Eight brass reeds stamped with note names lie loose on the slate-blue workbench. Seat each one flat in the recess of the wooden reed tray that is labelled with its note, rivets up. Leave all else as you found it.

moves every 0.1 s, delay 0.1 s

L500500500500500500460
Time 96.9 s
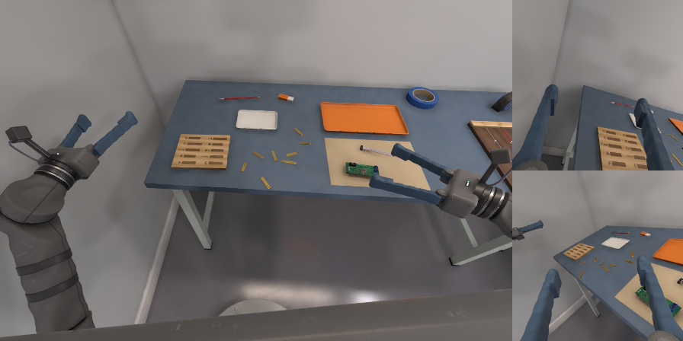C554 R568611334424518562565514575124e628601210 L404603362515507599597481486124e417644232

L504502500499504498460
L509505500498511495460
L516510500497517492460
L522514500496520489460
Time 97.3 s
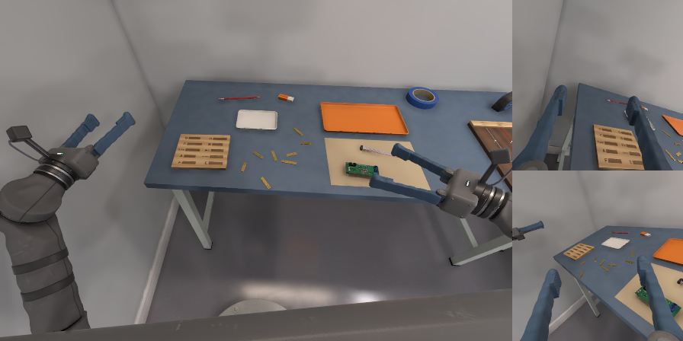C554 R568611334424518562565514575124e627601210 L405604362522508597595478480085e415643232

L528517500494519488460
L531520500492517489460
L533521499490513490460
L534522499488510492460
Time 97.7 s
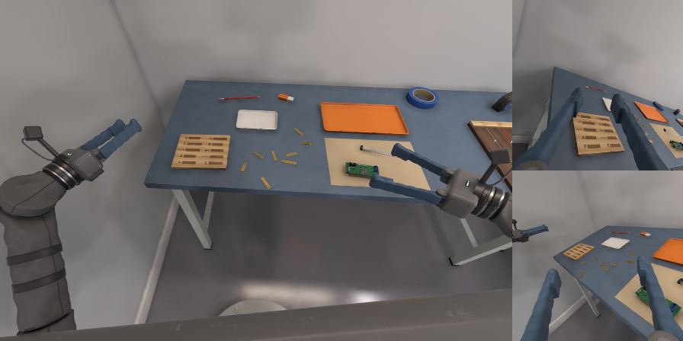C554 R568611334424518562565514575124e628601210 L415610362544510589585463462044e407641232

L534522500486506494460e503501506
L533523500485503496463
L533522500484501498500
L533523500482500501500
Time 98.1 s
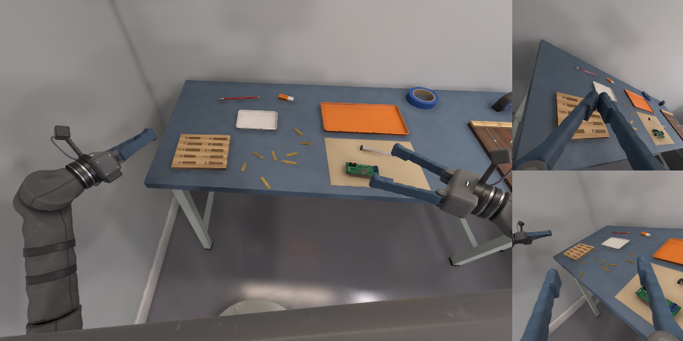C554 R568611334424518562565514575124e628601210 L427618362551520584579451464000e408641234

L533523500481499503500
L533523500480497506500
L530522500481497507500
L527520500482497509500
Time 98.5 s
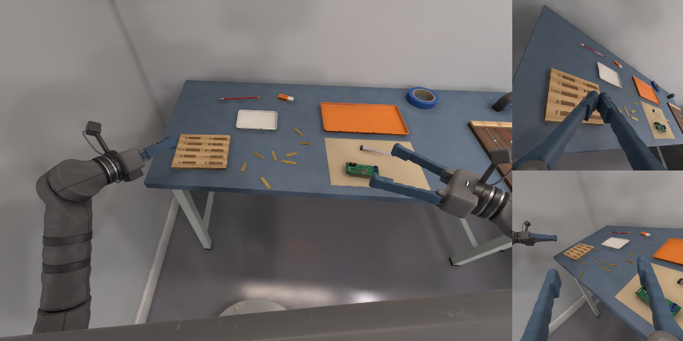C554 R568611334424518562565514575124e628601210 L438626362548540578582447477000e407641238

L525517501484497509500e458479530
L525515501485498510500e422454539
L523516500486499511500e401429551
L520519498486499511500e412414561
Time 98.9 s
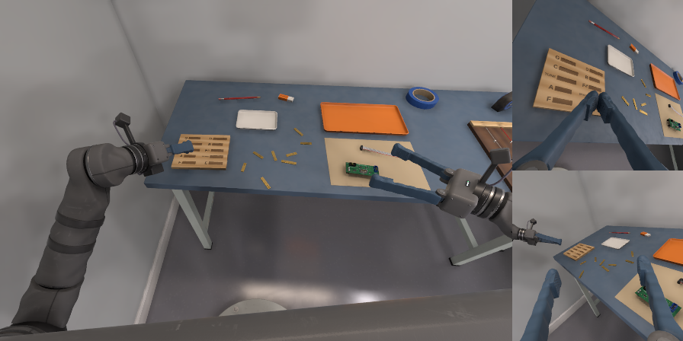C554 R568611334424518562565514575124e628601211 L448631363540559570588453489000e395634248

L517521497486499511500e438414566
L515521498486499511500e467425565
L515520498486500513500e492442562
L520521499485501515500e513457562
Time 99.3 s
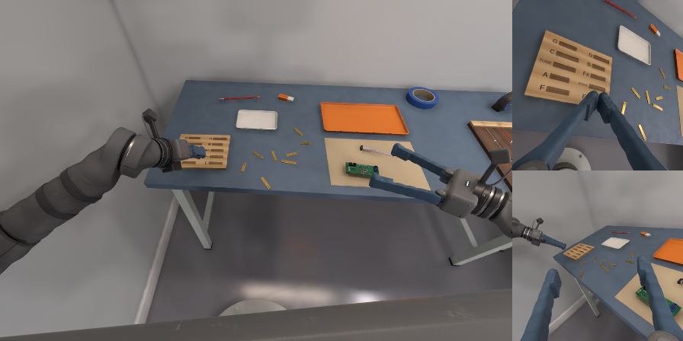C554 R568611334424518562565514575124e628601210 L455638363530574560593465497000e371607270

L525523499484502517500e530467563
L526523499483504519500e538467563
L524521499484505520500e541463559
L518516499486506518500e538463550
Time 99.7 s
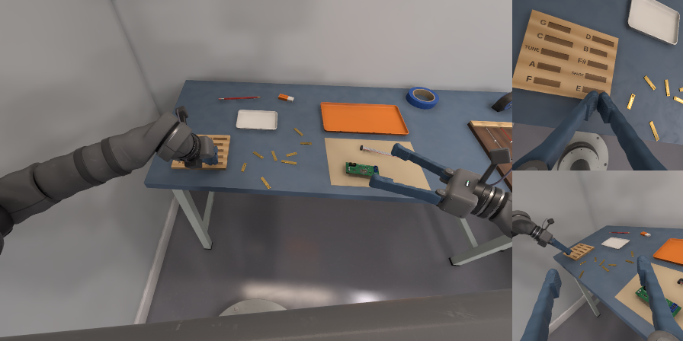C554 R568611334424518563565514575124e628601210 L463646362515588544599484500000e378594291

L512512500489506515500e532467538
L506507500493504509500e520478522
hold
hold
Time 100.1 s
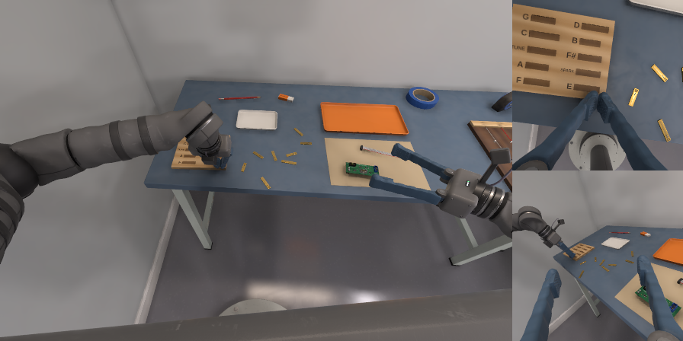C554 R568611334424518563565514575124e627601210 L467650362502594533600500495000e390583305

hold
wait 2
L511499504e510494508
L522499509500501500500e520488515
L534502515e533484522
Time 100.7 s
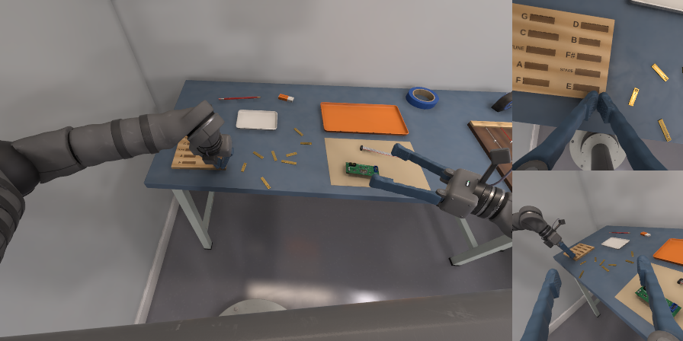C554 R568611334424518562565514575124e628601211 L468650363502595532600500495000e391582307

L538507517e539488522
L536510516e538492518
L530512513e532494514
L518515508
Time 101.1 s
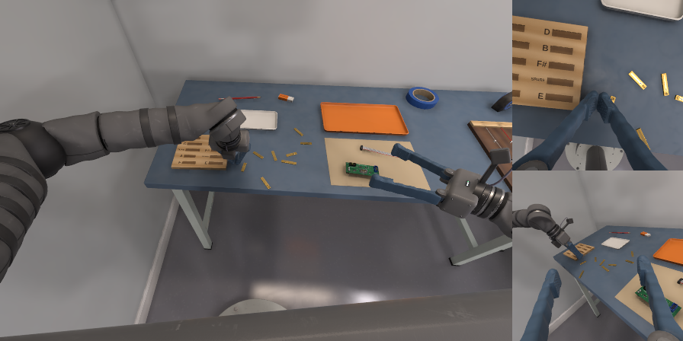C554 R568611334424518562565514575124e627601210 L480652368502595532600500494000e403577314

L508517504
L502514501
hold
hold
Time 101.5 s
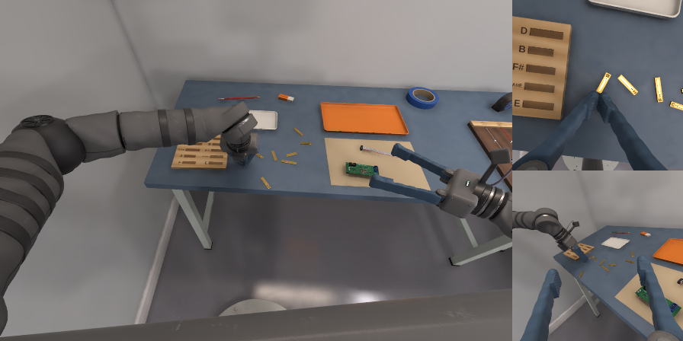C554 R568611334424518562565513575124e628601211 L484657370502595532600500494000e409578316

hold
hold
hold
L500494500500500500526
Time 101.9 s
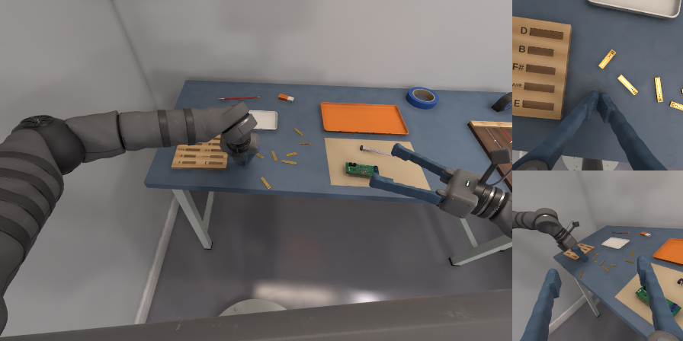C554 R568611334424518562565513575124e628601211 L484657370502595532600500494000e408578316

L500485500
L500483500
hold
hold
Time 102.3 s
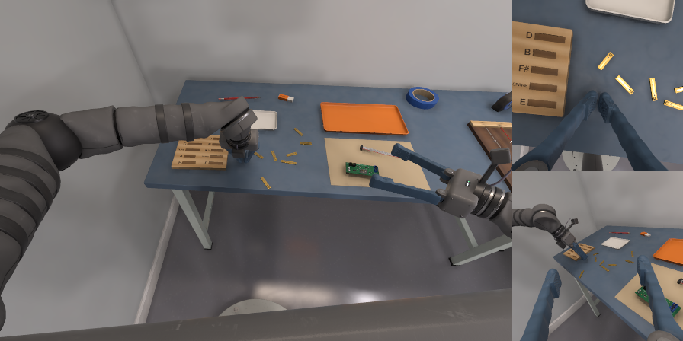C554 R568611334424518562565514575124e628601211 L484653370502595532600500494013e408576316

L500499500
hold
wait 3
L497500512500502500474
L495500524501504500500
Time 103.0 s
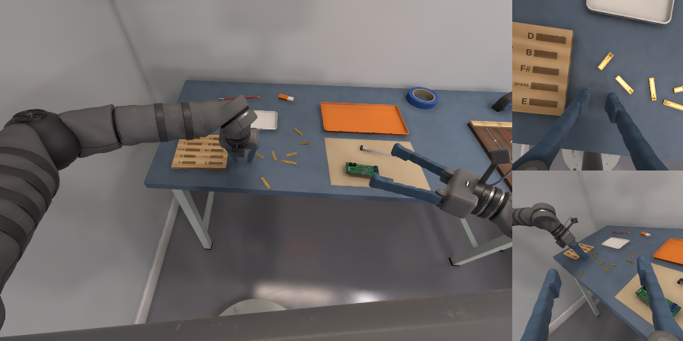C554 R568611334424518562565514575124e628601210 L484652370502595532600500494026e408575316

L492500537502506500500
L492502542502507500500
L493504539502507499500
L494508531502506499500
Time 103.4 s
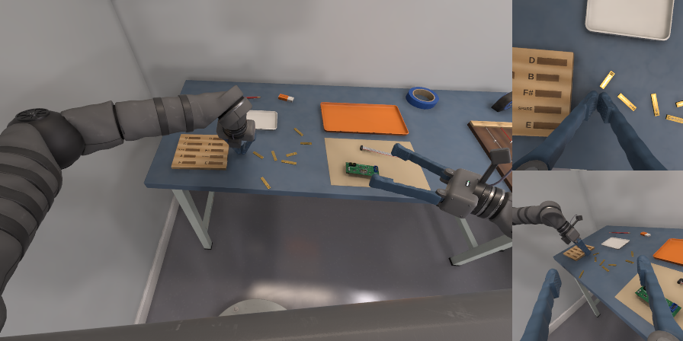C554 R568611334424518563565514575124e628601210 L482652381504594533599500488000e409575317

L497511519
L499514508
L500511502501501500500
L500506500
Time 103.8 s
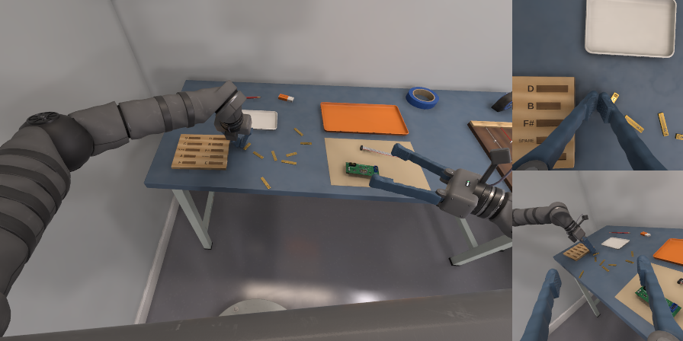C554 R568611334424518563565514575124e628601210 L481656389506594534599500483000e412577317

hold
hold
L503503498
L507502496
L511502494
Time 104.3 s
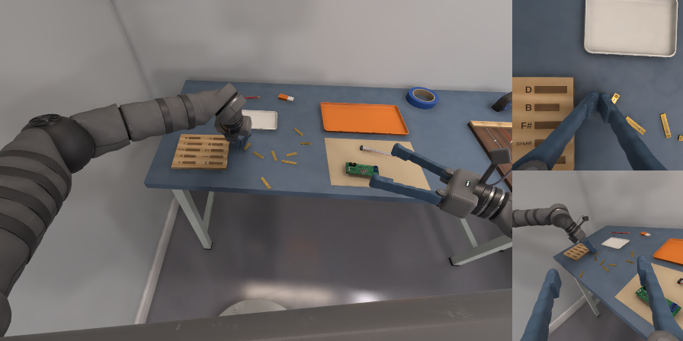C554 R568611334424518562565514575124e628601211 L481656389506594535598500482000e412578317

L515502493
L515502494
L512501496
L506496497
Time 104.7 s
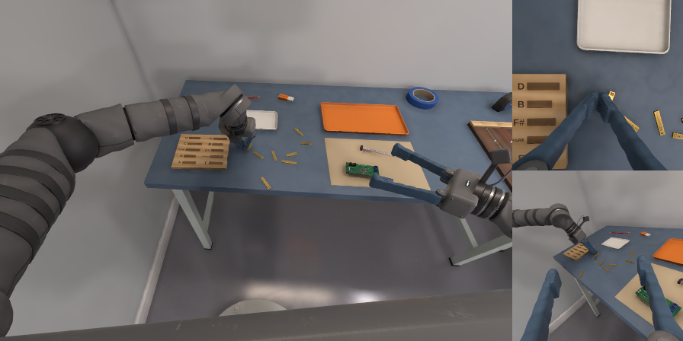C554 R568611334424518563565514575124e628601210 L484656387506594535598500482000e414578317

L502491500
L500489507500498500500
L502491515500496500500
L507494524501494500500
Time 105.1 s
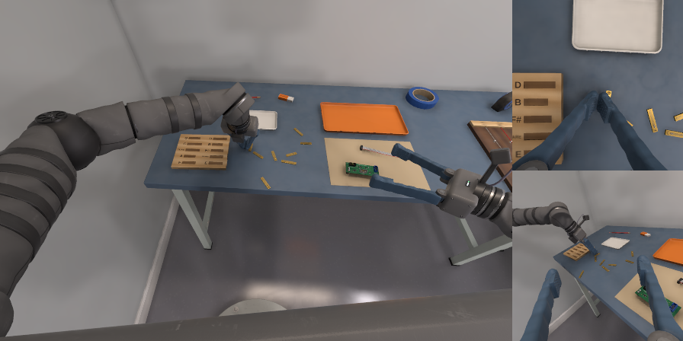C554 R568611334424518562565514575124e628601210 L485654387506594535598500483000e414577318

L510497530501493500500
L510499530501493500500
L509500525501494500500
L505500515501496500500
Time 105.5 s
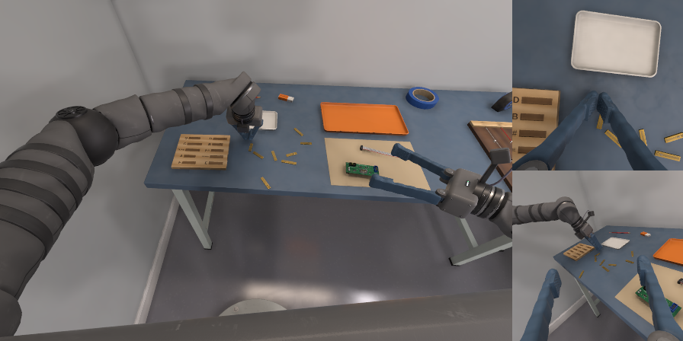C554 R568611334424518562565514575124e628601210 L488653396503594535600500490000e424576320

L502500507
L500500502501499500500
hold
hold
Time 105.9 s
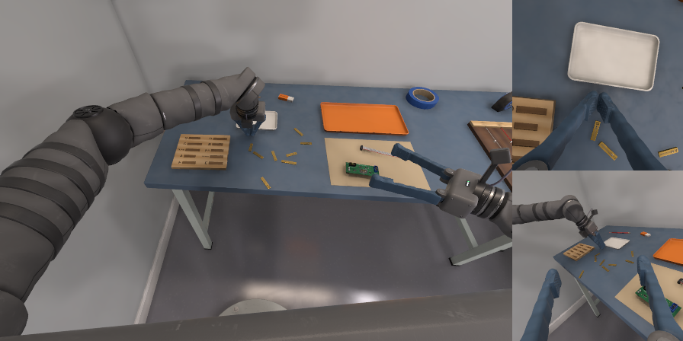C554 R568611334424518562565514575124e628601210 L489653400502593536600500494000e429576320

L500500500
L500500496
L500500487
L499502480
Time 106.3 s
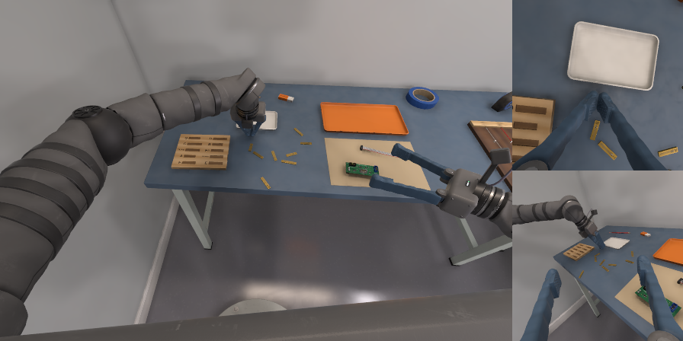C554 R568611334424518562565514575124e628601210 L490653399502593536600500494000e428576320

L499503478
L500508482
L500512490
L499513492
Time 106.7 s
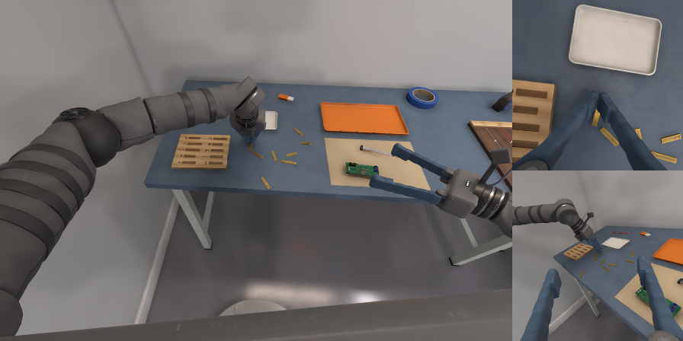C554 R568611334424518562565514575124e628601210 L489654393502593537600500494000e423577319

L498509490
L496507479499500500500
L493506468498500500500
L490507458497500500500
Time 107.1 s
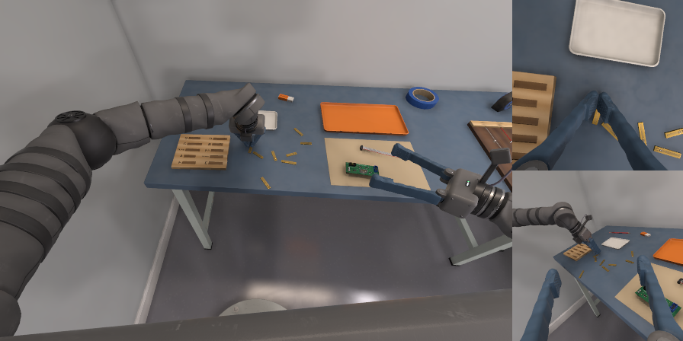C554 R568611334424518562565514575124e627601211 L489656389503593537600500494000e421578319

L488507450496500500500
L488508445496500501500
L487508441496500501500
L487508442495500501500
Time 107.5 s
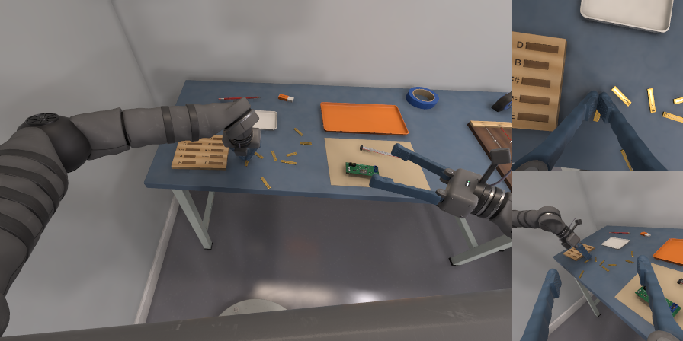C554 R568611334424518562565514575124e627601210 L486655373503594535600499494000e410577317

L488508444
L489507451495500501500
L491507459
L493504472
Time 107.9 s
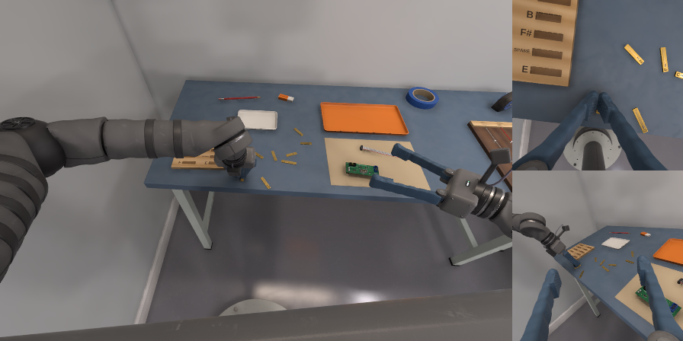C554 R568611334424518562565514575124e627601211 L482656355503595531600499494000e402577314

L496498483
L499494498
L502492514
L504494527
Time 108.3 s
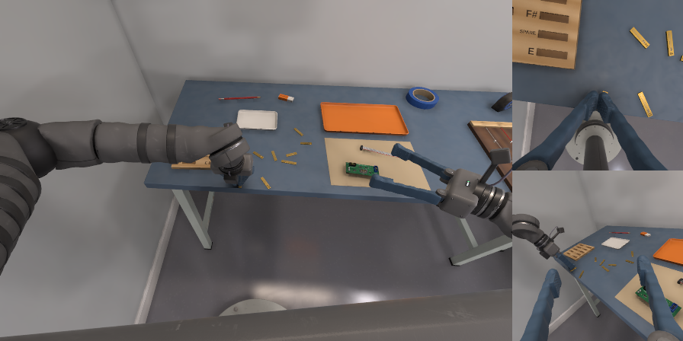C554 R568611334424518562565514575124e628601210 L481655351502595530600499494000e400577313

L506499532501500500500
L505504527
L503509516
L501509504
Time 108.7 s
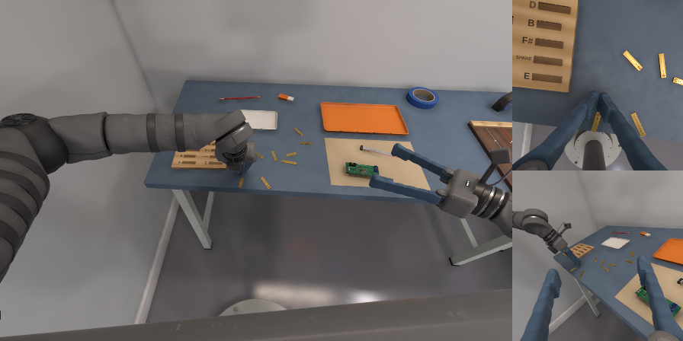C554 R568611334424518563565514575124e627601210 L483655360502595530600500494000e403576315

L499506493
L497502488500500500500
L494501485
L494501485
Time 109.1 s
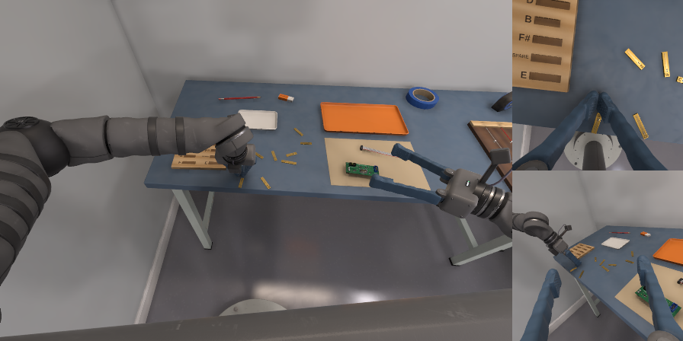C554 R568611334424518562565514575124e628601210 L482657359502595530600500494000e403577314

L494501488
L496498492
L498492496499500501500
L499488496496500501520
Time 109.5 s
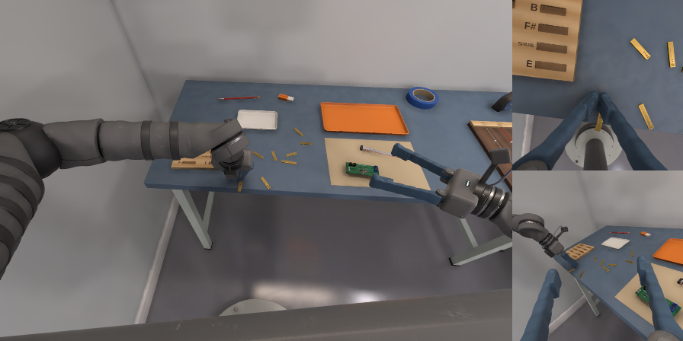C554 R568611334424518562565514575124e628601210 L481656355502595530600500494000e401577313

L500488492492500501500
L500493482487500501500
L501498471483500501500
L501503466482500501500
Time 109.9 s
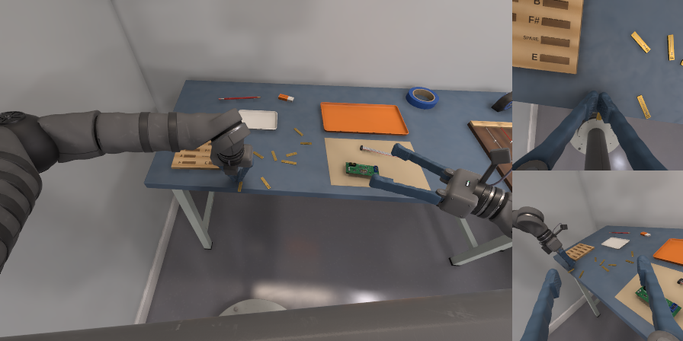C554 R568611334424518562565514575124e628601210 L480653351501598520600500494002e401574314

L501507468483500501500
L500507477487500501500
L500504487492500500500
L500502495496500500500
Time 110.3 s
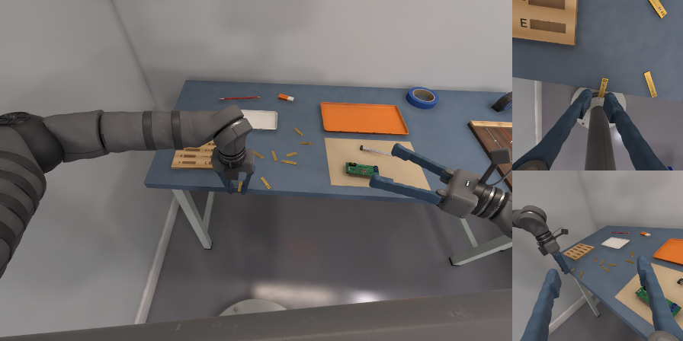C554 R568611334424518562565514575124e628601210 L481655341500600502600500494020e402575314

hold
L500500500
hold
L500500500
L502502500
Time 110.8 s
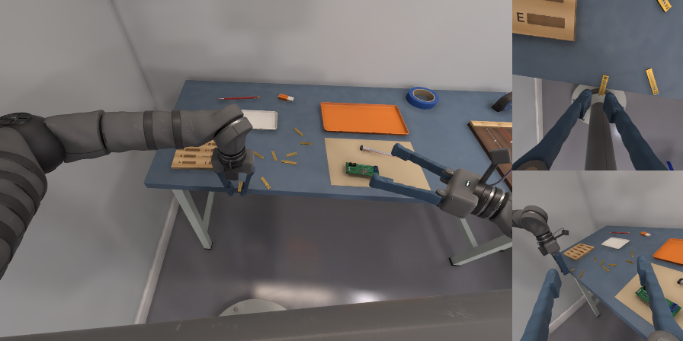C554 R568611334424518562565514575124e628601210 L481655340500600500600500494020e403575314

L505504499
L505507499
L503509500
L500508501
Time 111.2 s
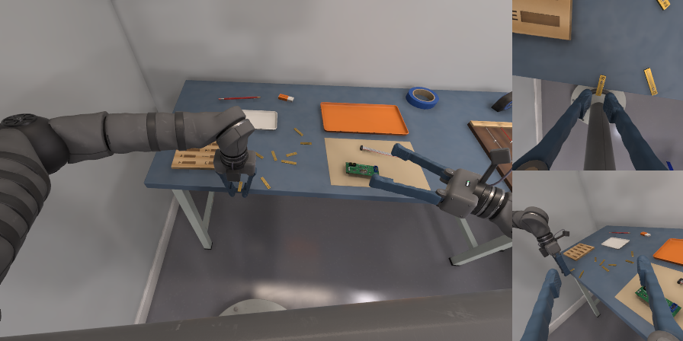C554 R568611334424518562565514575124e628601210 L482657340500600500600500494020e404576315

L500505501500500500488
L500502501
hold
hold
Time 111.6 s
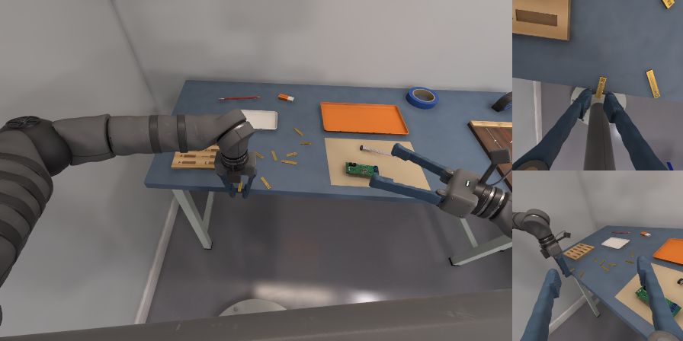C554 R568611334424518562565514575124e628601210 L482658340500600500600500494020e404577315

hold
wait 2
L500497500
L500494501500502500500
L498488504499509500500
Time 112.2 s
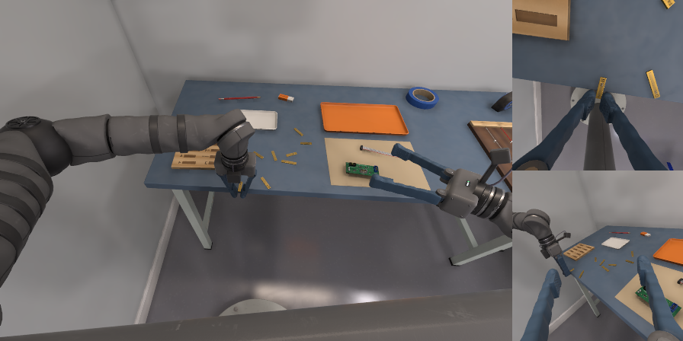C554 R568611334424518562565514575124e628601210 L482658340500600500600500494008e404577314

L495484510497519501500
L489482522495528502500
L483483533494535502500
L477486543493538503500
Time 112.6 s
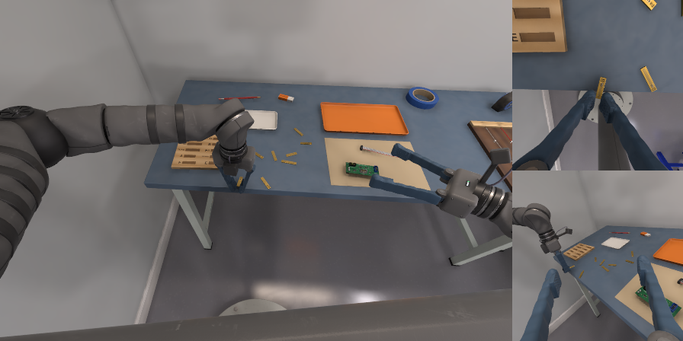C554 R568611334424518563565514575124e628601210 L481653343499600497597500475008e405572316

L474489549494539503500
L472492552494540504500
L471495553495540505500
L469497553496540505500
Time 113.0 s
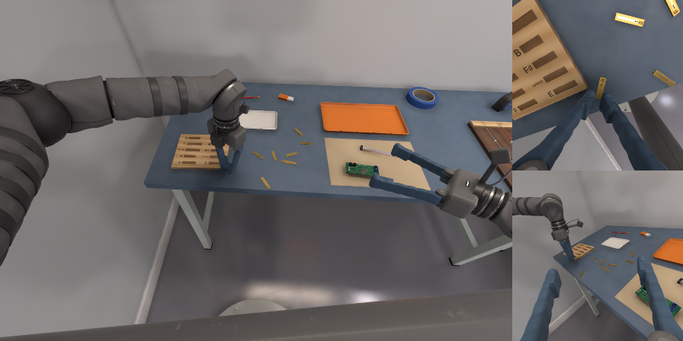C554 R568611334424518563565514575124e628601210 L472649359493599491576500435008e410563319

L470499553497540506500
L471501549498541506500
L474503543499540507500
L480505533500537506500
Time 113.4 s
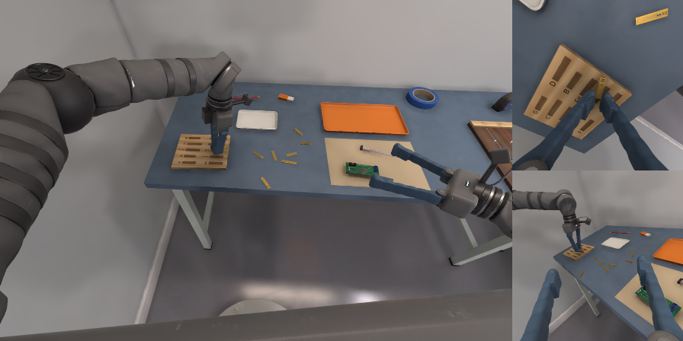C554 R568611334424518563565514575124e628601210 L462649377482598492538499407008e422559322

L485506523500531506500
L492505513501521504500
hold
hold
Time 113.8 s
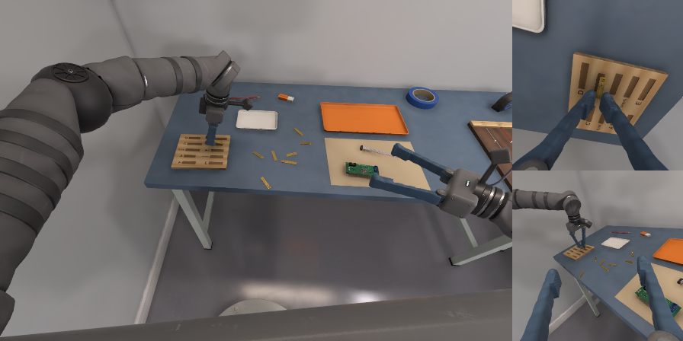C554 R568611334424518562565514575124e628601210 L456650386474597499501499400008e427559323

hold
hold
L499504500500497500500
L500508499500494500500
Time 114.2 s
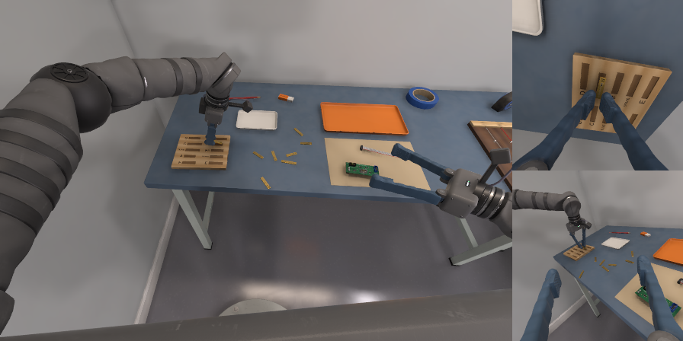C554 R568611334424518562565514575124e628601210 L455651387474596501498500400008e427559323

L500509499500494500500
hold
L501502500
L502501500500500500506
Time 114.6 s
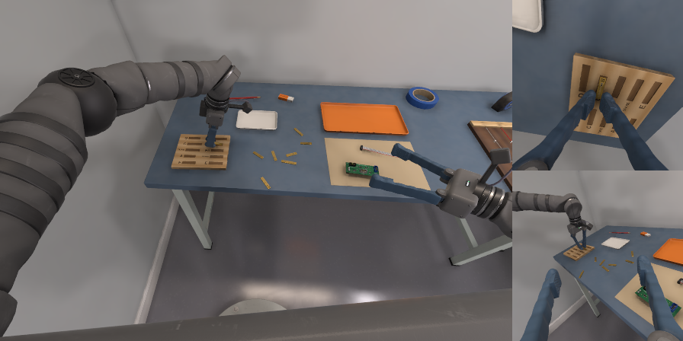C554 R568611334424518562565514575124e628601210 L455653387474596499503500400008e428561323

hold
L501500500
hold
hold
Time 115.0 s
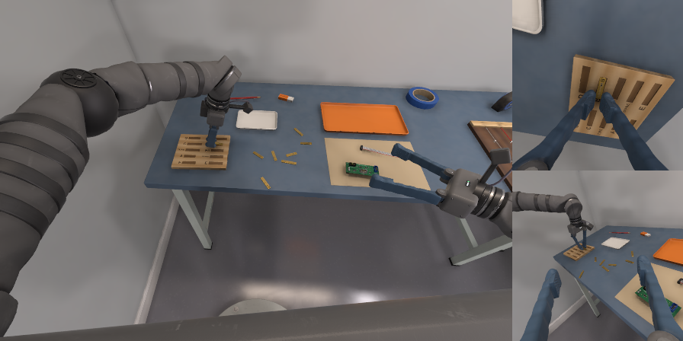C554 R568611334424518562565514575124e628601210 L456653387474596499504500400008e428561323

hold
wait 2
L500495500
L501491500500498500486
L506487499500491497500
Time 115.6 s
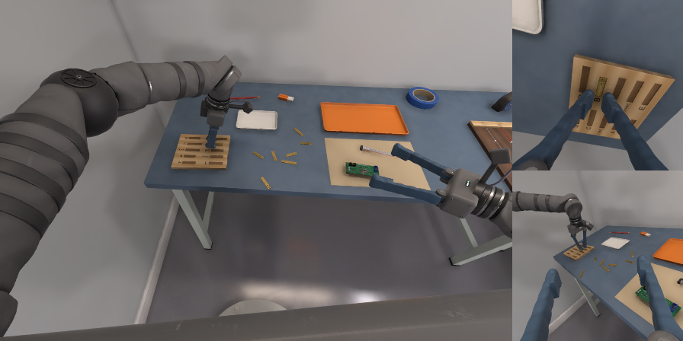C554 R568611334424518562565514575124e628601210 L456653387474596499503500400014e428561323

L513487497501482492500
L522490495502472488500
L531493492504466486500
L537497491506463485500e480511497
